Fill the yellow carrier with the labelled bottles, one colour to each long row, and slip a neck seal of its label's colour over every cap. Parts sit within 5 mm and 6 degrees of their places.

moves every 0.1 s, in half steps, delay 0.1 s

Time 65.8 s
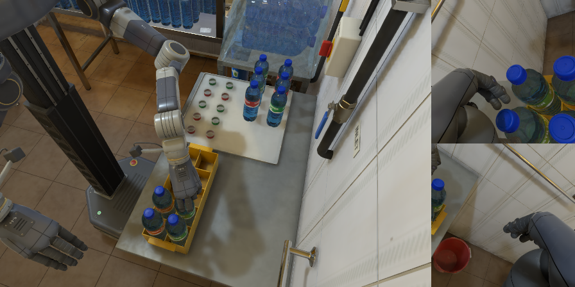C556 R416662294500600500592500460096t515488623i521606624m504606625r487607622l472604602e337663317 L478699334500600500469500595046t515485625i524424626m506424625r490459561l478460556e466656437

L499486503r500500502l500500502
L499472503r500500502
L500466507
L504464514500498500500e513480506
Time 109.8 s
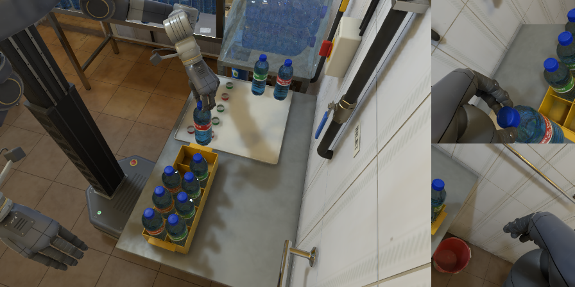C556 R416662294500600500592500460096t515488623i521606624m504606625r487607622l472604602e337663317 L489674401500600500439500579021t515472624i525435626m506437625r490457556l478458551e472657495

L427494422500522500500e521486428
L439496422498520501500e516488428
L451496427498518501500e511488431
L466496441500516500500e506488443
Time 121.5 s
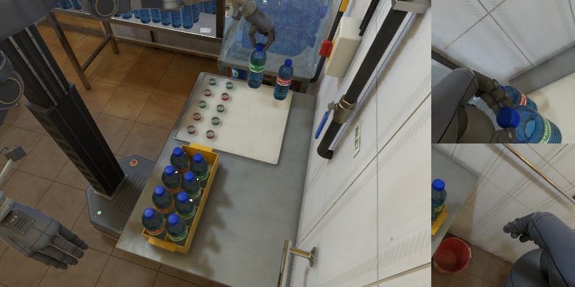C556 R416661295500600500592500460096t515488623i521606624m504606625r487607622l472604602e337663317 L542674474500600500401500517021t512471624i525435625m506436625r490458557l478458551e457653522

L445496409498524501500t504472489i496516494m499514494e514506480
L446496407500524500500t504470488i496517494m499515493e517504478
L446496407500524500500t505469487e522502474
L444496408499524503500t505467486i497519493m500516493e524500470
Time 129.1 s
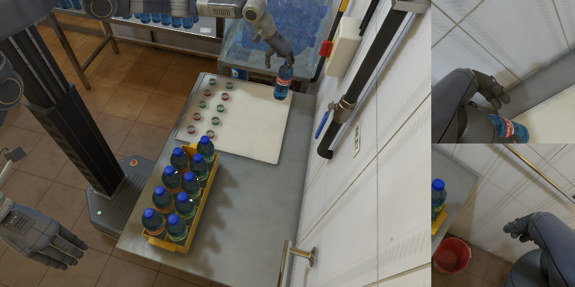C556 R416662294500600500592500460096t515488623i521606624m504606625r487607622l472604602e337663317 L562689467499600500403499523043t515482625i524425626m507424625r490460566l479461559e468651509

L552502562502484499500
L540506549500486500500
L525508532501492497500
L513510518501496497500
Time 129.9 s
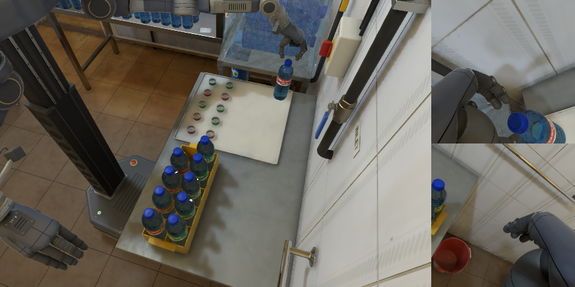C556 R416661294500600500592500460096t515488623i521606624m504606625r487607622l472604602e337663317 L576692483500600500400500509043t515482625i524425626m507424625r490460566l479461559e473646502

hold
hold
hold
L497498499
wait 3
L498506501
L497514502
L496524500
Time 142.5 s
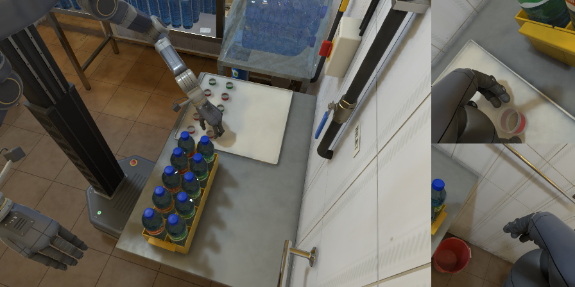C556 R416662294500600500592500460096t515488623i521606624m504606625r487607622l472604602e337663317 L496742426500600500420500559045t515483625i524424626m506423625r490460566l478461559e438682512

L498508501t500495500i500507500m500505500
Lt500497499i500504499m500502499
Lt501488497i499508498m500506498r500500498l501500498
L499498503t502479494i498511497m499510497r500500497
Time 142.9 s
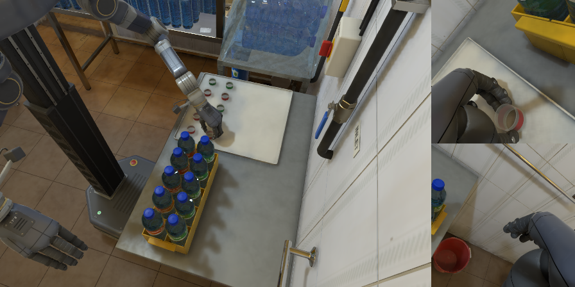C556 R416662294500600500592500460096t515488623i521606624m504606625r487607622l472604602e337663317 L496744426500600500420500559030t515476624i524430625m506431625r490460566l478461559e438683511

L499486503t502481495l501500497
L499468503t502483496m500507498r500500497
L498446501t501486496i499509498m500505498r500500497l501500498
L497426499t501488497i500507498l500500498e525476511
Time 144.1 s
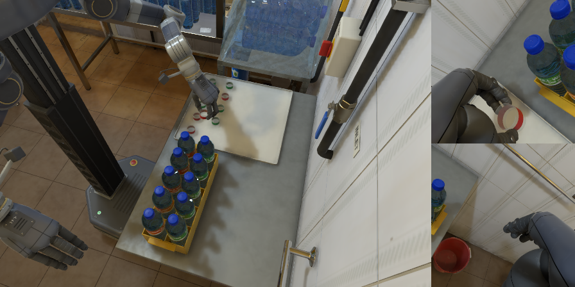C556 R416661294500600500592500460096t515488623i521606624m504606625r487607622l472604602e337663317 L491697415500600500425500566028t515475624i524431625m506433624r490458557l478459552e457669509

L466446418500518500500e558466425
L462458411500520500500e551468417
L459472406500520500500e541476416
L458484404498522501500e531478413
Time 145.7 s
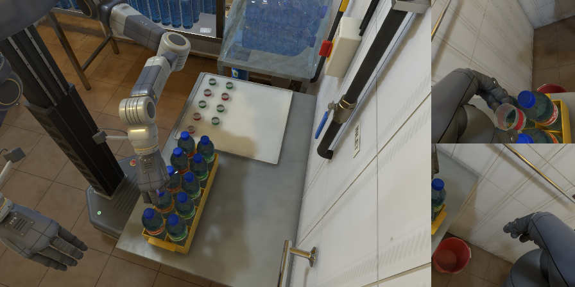C556 R416662294500600500592500460096t515488623i521606624m504606625r487607622l472604602e337663317 L457685331500600501479499598028t515475624i524431625m506433624r490458556l478458551e468647435

L485498462497508499500
L490500475499506498500
L495498491
hold
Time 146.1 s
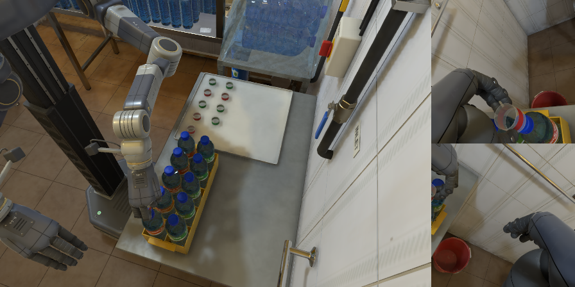C556 R416662294500600500592500460096t515488623i521606624m504606625r487607622l472604602e337663317 L454685323500600501485499599028t515475624i524431625m506433624r490458556l478458551e462645426

L500498504
L500500504498500501500
hold
L499500503
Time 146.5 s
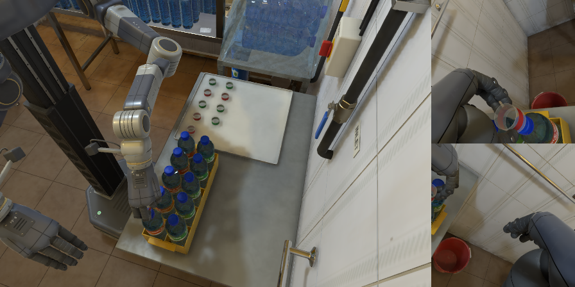C556 R416662294500600500592500460096t515488623i521606624m504606625r487607622l472604602e337663317 L454685323500600500485500599028t515475624i524431625m506433624r490458556l478458551e462645426

L501508502
L504520502
L502528503
L500532504
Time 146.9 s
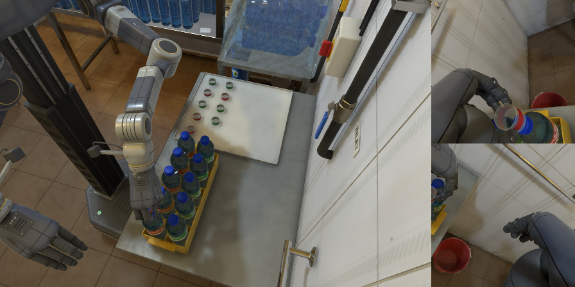C556 R416662294500600500592500460096t515488623i521606624m504606625r487607622l472604602e337663317 L455688322500600500485500599028t515475624i524431625m506433624r490458556l478458551e462646426

L499532503
L498532504
L498528504
L499522503t501493499i499504499r500499500
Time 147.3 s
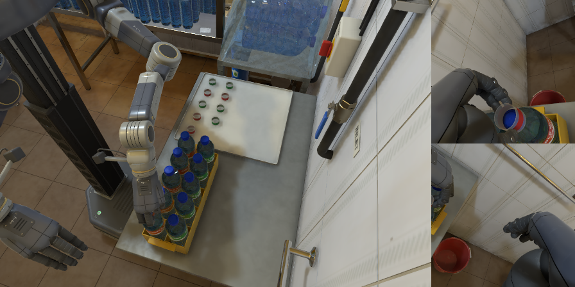C556 R416662294500600500592500460096t515488623i521606624m504606625r487607622l472604602e337663317 L455696323500600500485500599028t515475624i524431625m506433624r490458556l478458551e461650427

L498516504t500498500i500501500m500501500
L498506504t500501500i500499500m500499500r500501500
Lt500502500i500498500m500498500r500501500
L499500503t500503500i500496500m500496500
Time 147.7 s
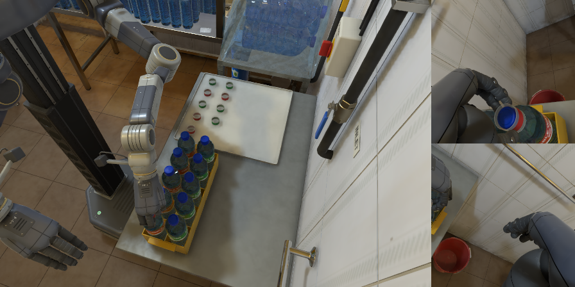C556 R416662294500600500592500460096t515488623i521606624m504606625r487607622l472604602e337663317 L455699323500600500485500599030t514476624i524430626m506432624r490458556l478458551e460652427

L499500503t500504500i500496500m500495500e501492495
Lt500508500i500492500m500491500r500500503l500500503
Lm500492501r500501504l500501503
Lr500501507l501502506
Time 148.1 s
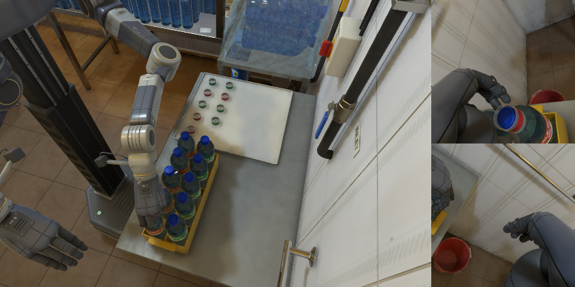C556 R416662294500600500592500460096t515488623i521606624m504606625r487607622l472604602e337663317 L455699322500600500485500599044t514483624i524423626m506424625r490458558l478459553e461651427

Lt501502500l500501503
L499498505i499500500r500501504l500500503
Ll500500502
L499500505r500500502l501501503
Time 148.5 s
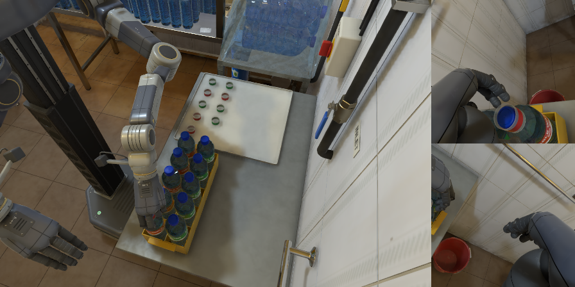C556 R416662294500600500592500460096t515488623i521606624m504606625r487607622l472604602e337663317 L455699323500600500485500599049t515485624i524421625m506421625r491460564l478460557e461651427

hold
hold
hold
L499484503
L500470504
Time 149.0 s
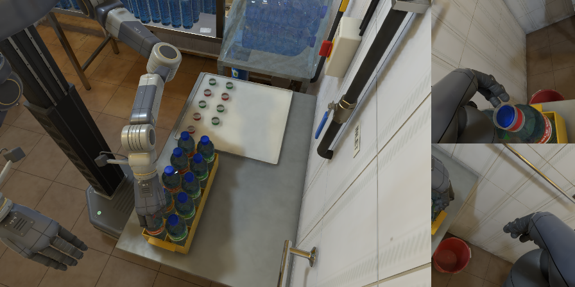C556 R416662294500600500592500460096t515488623i521606624m504606625r487607622l472604602e337663317 L455699323500600500485500599050t515486624i523421625m506421625r491460566l479461560e461651427

L501462509500498500500
L501462518500496500500
L504468539500494500500
L509478564500490500500
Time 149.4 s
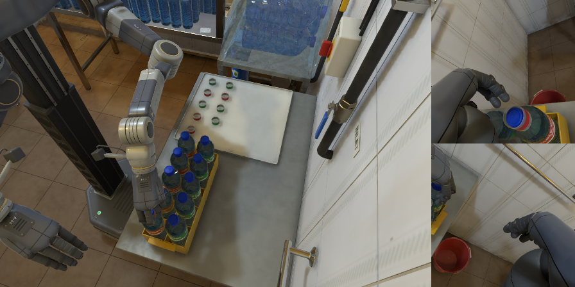C556 R416662294500600500592500460096t515488623i521606624m504606625r487607622l472604602e337663317 L455692324500600500483500599050t515486624i523421625m506421625r491460566l479461560e463649428

L515486586500484500500e538512566
L519492600500480500500e538514577
L520498606503480501500e531518581
L518500607503480501500e523522584
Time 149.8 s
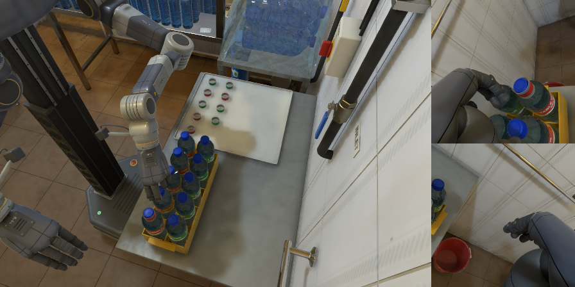C556 R416662294500600500592500460096t515488623i521606624m504606625r487607622l472604602e337663317 L458688341500600499472501596050t515486624i523421625m506421625r491460566l479461560e471651443

L518500607503480501500e517522585
L518500607502480499500e511522586
L518500607502480499500e505520585
L520500606501480502500e498520589
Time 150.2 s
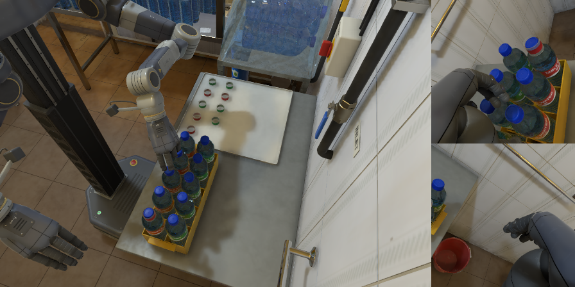C556 R416662294500600500592500460096t515488623i521606624m504606625r487607622l472604602e337663318 L463688364501600499458501591050t515486624i523421625m506421625r491460566l479461560e475657462

L520502606501480502500e492518590
L518502607503480501500e485518590
L518500607503480501500e478516589
L520500606503480501500e469516594
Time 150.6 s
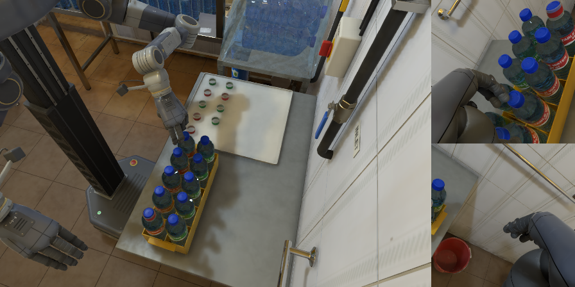C556 R416662294500600500592500460096t515488623i521606624m504606625r487607622l472604602e337663317 L467688388500600499444501583050t515486624i523421625m506421625r491460566l479461560e473661483

L520504606502480499500e458516596
L517512606500480500500e446516598
L516528599501482502500
L516546592503484501500
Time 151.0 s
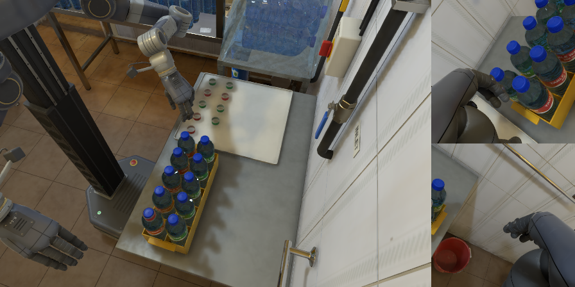C556 R416662294500600500592500460096t515488623i521606624m504606625r487607622l472604602e337663317 L472689411500600499432501573050t515486624i523421625m506421625r491460566l479461560e463665504

L514568575503486501500
L511582558500488500500e416520558
L508592542500492500500e427514542
L506598531500494500500e439514526
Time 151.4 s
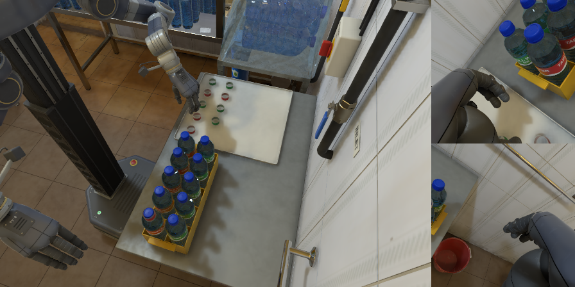C556 R416661294500600500592500460096t515488623i521606624m504606625r487607622l472604602e337663317 L475704427500600500424500565050t515486624i523421625m506421625r491460566l479461560e444671521

L503596521500496500500
L501590513
L500576507
L499560503
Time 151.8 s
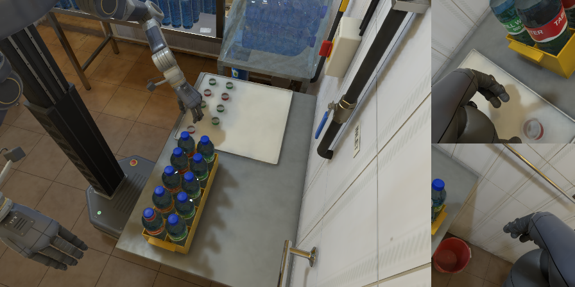C556 R416662294500600500592500460096t515488623i521606624m504606625r487607622l472604602e337663317 L476725432500600500423500563050t515486624i523421625m506421625r491460566l479461560e433674525

L499542503500498500500
L498528501
L498514501
hold
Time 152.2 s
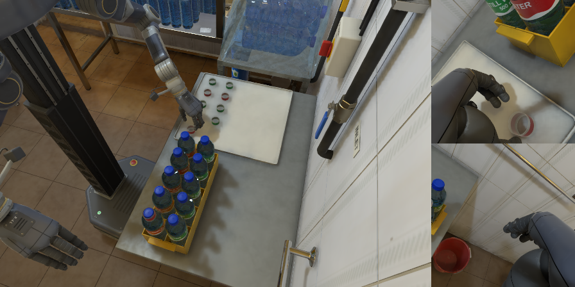C556 R416662294500600500592500460096t515488623i521606624m504606625r487607622l472604602e337663317 L476735432500600500422500563050t515486624i523421625m506421625r491460566l479461560e430677523

L499498503
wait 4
L499500498
hold
hold
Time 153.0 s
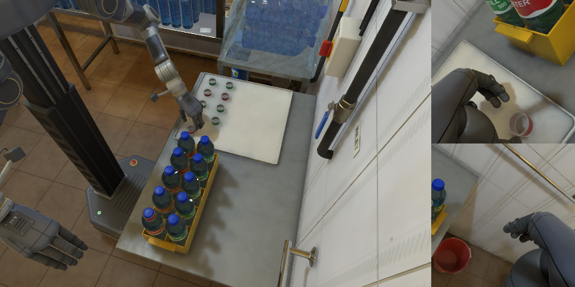C556 R416662294500600500592500460096t515488623i521606624m504606625r487607622l472604602e337663317 L476736432500600500422500563050t515486624i523421625m506421625r491460566l479461560e430677523

hold
L498508504
L496516505
L496526505
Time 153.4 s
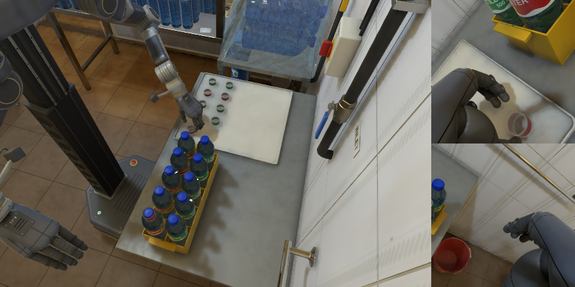C556 R416662294500600500592500460096t515488623i521606624m504606625r487607622l472604602e337663317 L476737432500600500422500563050t515486624i523421625m506421625r491460566l479461560e430677523

L498532504t500496500i500504500m500504500
L499528503t500493500i500508500m500508500
L499518503t500488499i500506500m500506499r499500499l500500499
L498510501t500498500m500503500r499500500l500500499
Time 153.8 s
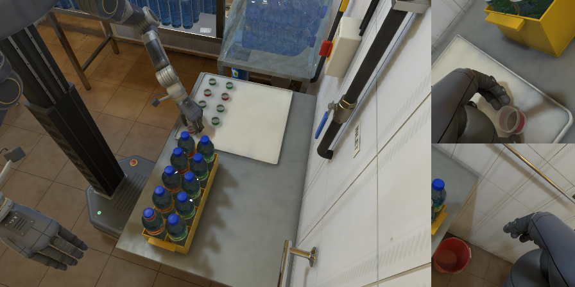C556 R416662294500600500592500460096t515488623i521606624m504606625r487607622l472604602e337663317 L475743433500600500422500563039t515481624i523426625m506427625r491460566l479461560e428679522

L498502501t500497500i500504500m500504500l501500500
Ll500500501
L499496503t500497500
L498486501t501486497i499507498m500507498r500500499l500500499
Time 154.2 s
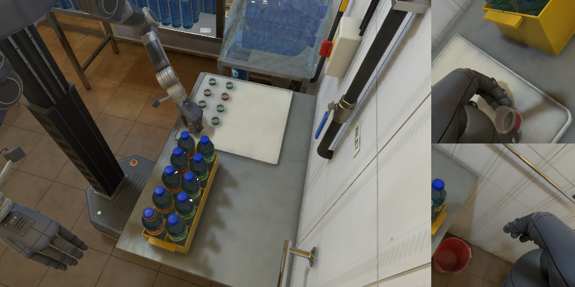C556 R416662294500600500592500460096t515488623i521606624m504606625r487607622l472604602e337663317 L475744432500600500422500563031t515477624i523431625m506430625r490460566l479461560e428679522

L498472501t502472491i499514496m500514495r500500497l501500497
L498450501t503470490i499515496m500515494
L498430501t502475492i499513497r500500497l501500497
L498412497500502500500t501479494i498510497m499512496r500500497
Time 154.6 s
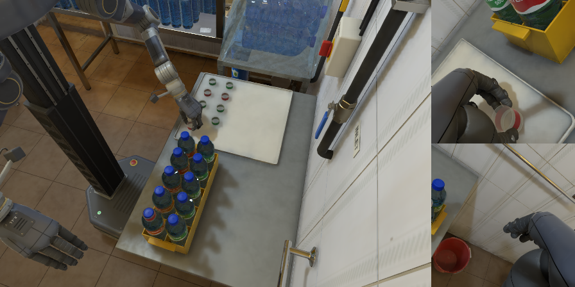C556 R416662294500600500592500460096t515488623i521606624m504606625r487607622l472604602e337663317 L475736432500600500422500563027t516474624i524433625m507431625r490460563l479461557e429677523

L496402489500504500500t501485496i498507498m499509497l501500498
L494400478500506500500t501489498i499505499m500507498r500500497l500500498
L493404467500506500500t500492498i500503499m500505498l500500498
L491408457500508500500t500494499i500502500m500504499r500499497l500499498e573492458
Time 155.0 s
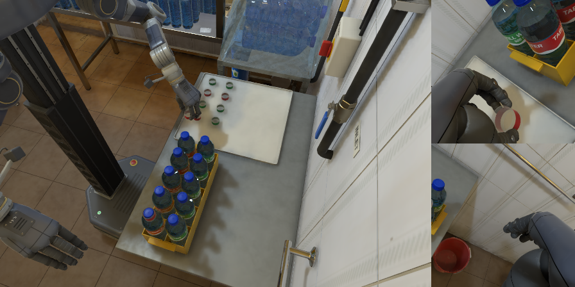C556 R416662294500600500592500460096t515488623i521606624m504606625r487607622l472604602e337663317 L475714429500600500424500565028t515475624i524433625m506432625r490460560l479461554e436674523

L488414447500512500500t500496499i500501500m500503499e585484446
L486422436500514500500r500498499l500499499
L486430427500516500500m500503499r500499501l500499500
L485440418500518500500t500495499l500500501
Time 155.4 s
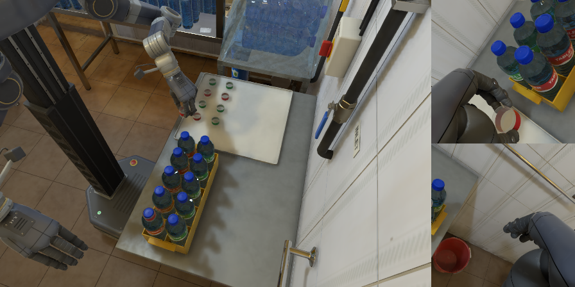C556 R416662294500600500592500460096t515488623i521606624m504606625r487607622l472604602e337663317 L473696415500600500430500572029t515476624i524432625m506431625r490459558l478460553e453671511

L484450412500518500500t500493499i499503499m500504499r500499500e573464407
L481458407499520498500t501492498r500499499l500500499e563460406
L480464405499520498500t501491498m500505498r500499498l500499498e548466407
L480470405498520501500i500504499e534468407
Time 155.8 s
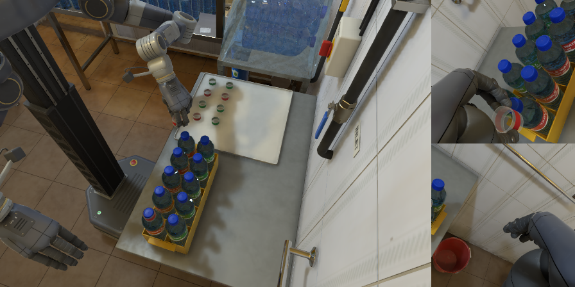C556 R416662294500600500592500460096t515488623i521606624m504606625r487607622l472604602e337663317 L469685395500600501442500581029t516476624i524432625m506431625r490458558l478459553e470664491

L481476403498520501500t500490498m500506498e524470410
L482484402497522499500t500488498i499505499m500507498r499499499e514470409
L482488402499522498500
L481492403499520498500
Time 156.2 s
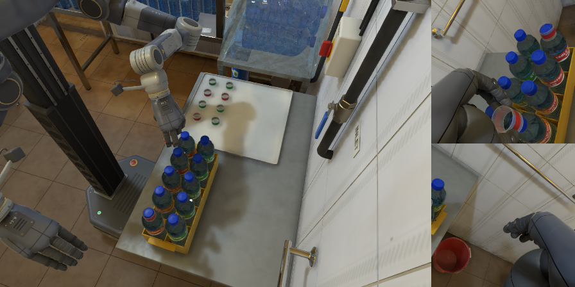C556 R416662294500600500592500460096t515488623i521606624m504606625r487607622l472604602e337663317 L465681373500600501456499590028t516475624i524433625m506431625r490457557l478459552e476656470

L481496403497520499500t500490497m500506498
L484500408497520499500t500492498i500503499m500505499e487480426
L486504416497518499500t500494499m500504499e484480433
L489512433497516499500t500493499e483490447
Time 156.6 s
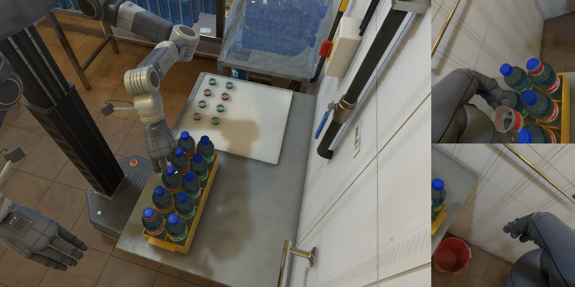C556 R416662294500600500592500460096t515488623i521606624m504606625r487607622l472604602e337663317 L461680351500600501470499595028t516476624i524433625m506431625r489457556l478458551e474651451

L492518449498512501500t500492499m500505499
L497520471497506499500t500491498i499503500
L498520489
L499514498499502498500t500493499i499502500
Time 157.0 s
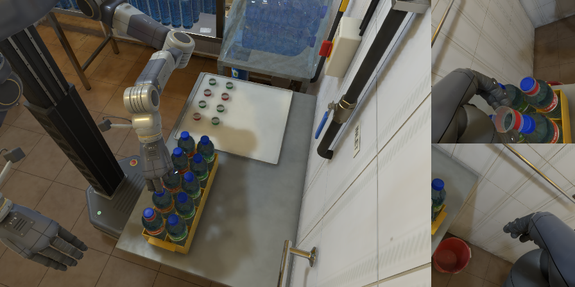C556 R416662294500600500592500460096t515488623i521606624m504606625r487607622l472604602e337663317 L460684340500600500477500597029t515476624i524432625m506431626r489457556l478458551e471650441

L499504503t500495499m500504498r500501501
Lt500496500i500502500m500503499r500501502l501501501
Lt500497499i500501500r500501503l501501502
Lr500501503l501501503
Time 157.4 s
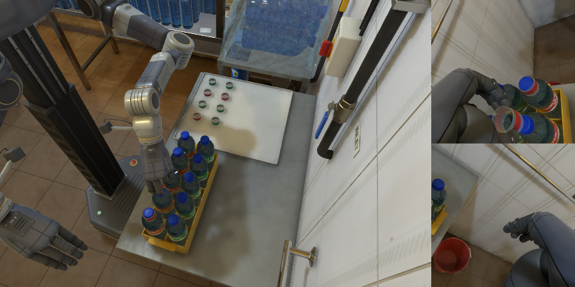C556 R416662294500600500592500460096t515488623i521606624m504606625r487607622l472604602e337663317 L460685340500600500478500598029t515476625i524432626m506431625r490458558l478459552e470651441

Lt500497499m500502499r500501503l501501503
Lr500501503
L499498505t500494499m500503499r500500501
Lt500493499i500502499m500504499r500500499l500499500
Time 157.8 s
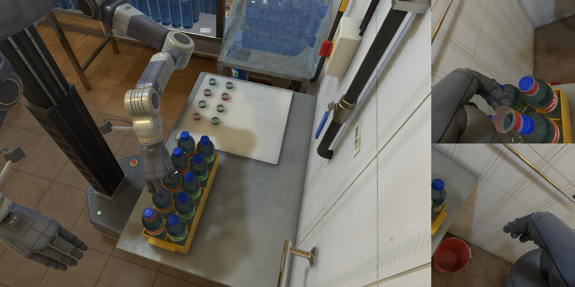C556 R416662294500600500592500460096t515488623i521606624m504606625r487607622l472604602e337663317 L460685340500600500478500597030t515477624i524432626m506431625r490459562l479460555e470651441

Lt501492499i500503499m500505499r500499498l500499498
Lr500499497
Ll500499498
L497502502t500494499m500504499r500500498
